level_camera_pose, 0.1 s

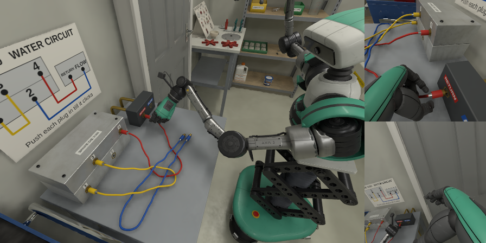R 288 132 930, -55 52 -65, -82 -18 55, 96, tips 15 -12 123, 21 106 124, 4 106 125, -13 107 122, -28 104 102. L -147 559 632, -58 76 28, 28 -14 95, 9, tips 15 -30 124, 16 -64 125, 6 -44 72, -10 -40 65, -21 -39 59. Base. Camera 603, -1 68 73, 100 1 0
R572533482445552435418482555096t500500500i500500500m500500500r500500500l500500500 L463640408442576528528486595009t500500500i500500500m500500500r500500500l500500500 B500500500

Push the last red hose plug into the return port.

L463640408442576528528486595003t500496500i500504500m500500502l500500501
